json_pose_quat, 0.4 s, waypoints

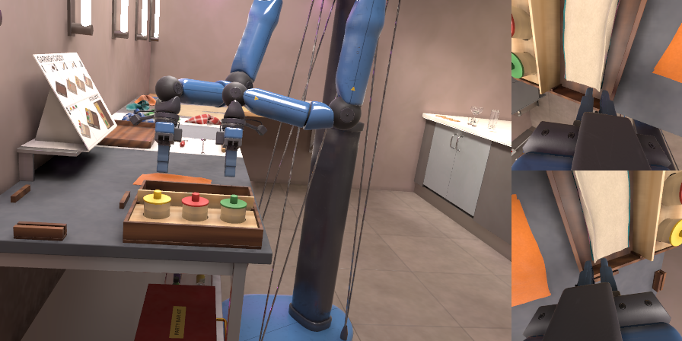R 547 -6 946, 16 27 -95, 46 83 31, 16. L 382 85 946, 15 27 -95, -46 -83 -31, 16. Base. Camera 1052 1099 1286, -58 -77 -26, -81 57 10
{"right": {"position": [0.547, -0.006, 0.946], "rotation": [0.043, 0.247, 0.956, 0.152], "gripper": 0.016}, "left": {"position": [0.382, 0.085, 0.946], "rotation": [0.151, -0.956, 0.249, -0.040], "gripper": 0.016}, "base": [0.000, 0.000, 0.000]}

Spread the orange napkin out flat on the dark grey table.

{"right": {"rotation": [0.042, 0.247, 0.956, 0.152]}, "left": {"position": [0.382, 0.085, 0.947], "rotation": [0.151, -0.956, 0.249, -0.039]}, "base": [0.000, 0.000, -0.013]}
